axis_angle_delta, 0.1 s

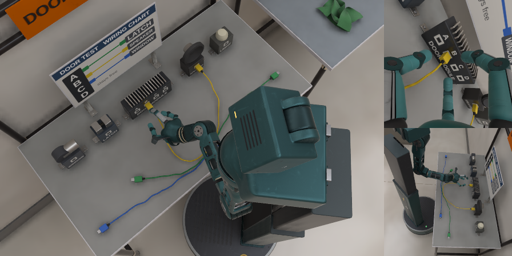R 378 -270 103, 72 -57 -40, -38 -80 47, 57, tips 0 -39 153, 29 17 152, -33 19 152. Base. Camera 168 225 1445, 5 -33 -94, -99 -11 -1

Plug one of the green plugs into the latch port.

position: -0.3 4.6 -0.1; rotation: 0.04 0.10 0.99 10.6; gripper: 5.9; thumb: 0.0 0.1 0.0; index: 0.3 0.2 0.0; middle: 0.0 0.0 0.0
base: 0.0 0.0 0.0
